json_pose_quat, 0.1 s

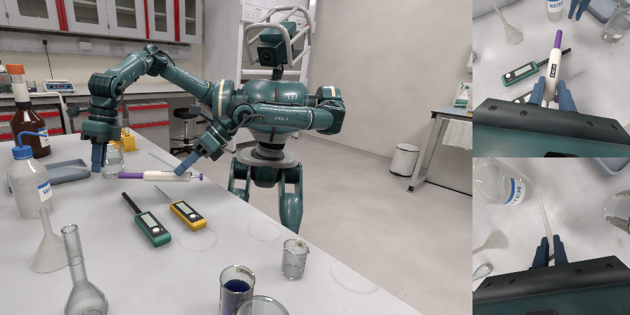R 556 -472 90, 24 -8 -97, -96 -15 -23, 11. L 555 -252 102, 27 -67 -69, -96 -14 -24, 25. Camera 1151 -69 372, -93 -7 -35, -9 99 5
{"right": {"position": [0.556, -0.472, 0.090], "rotation": [0.047, -0.748, 0.652, -0.119], "gripper": 0.011}, "left": {"position": [0.555, -0.252, 0.102], "rotation": [0.160, 0.665, -0.635, 0.359], "gripper": 0.025}}

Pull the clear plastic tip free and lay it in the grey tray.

{"right": {"position": [0.540, -0.513, 0.088], "rotation": [0.035, -0.784, 0.612, -0.099], "gripper": 0.000}, "left": {"position": [0.589, -0.216, 0.106], "rotation": [0.157, 0.684, -0.616, 0.358], "gripper": 0.000}}
